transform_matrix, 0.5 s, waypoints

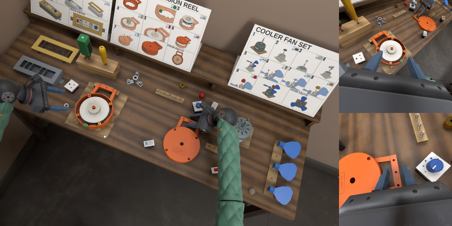R 904 -160 17, -4 65 -76, 100 5 0, 36. L 675 329 201, 50 -56 -67, -75 -67 0, 68. Base. Camera 350 -184 1201, 42 10 -90, 41 -91 9
right matrix: -0.038 0.999 -0.036 0.904 0.762 0.052 0.645 -0.160 0.646 -0.003 -0.763 0.017; gripper: 0.036
left matrix: 0.444 -0.745 0.498 0.675 -0.496 -0.667 -0.557 0.329 0.747 0.000 -0.665 0.201; gripper: 0.068
base: 0.000 0.000 0.000

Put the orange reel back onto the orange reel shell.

right matrix: -0.037 0.999 -0.036 0.904 0.763 0.052 0.645 -0.160 0.646 -0.003 -0.764 0.017; gripper: 0.001
left matrix: 0.444 -0.745 0.497 0.675 -0.495 -0.667 -0.557 0.329 0.747 0.001 -0.665 0.201
